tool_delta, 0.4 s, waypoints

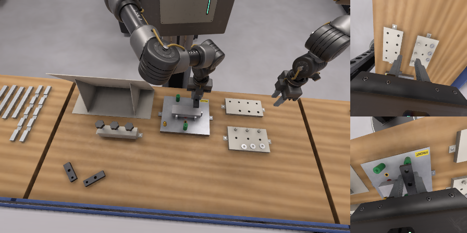R 132 748 524, 0 100 0, 100 0 -7, 28. L 453 630 435, 0 100 0, -7 0 -100, 34. Base. Camera 857, 3 88 48, 100 -3 0

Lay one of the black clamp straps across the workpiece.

R507504505500500500472 L499501500500500500500 B500500500
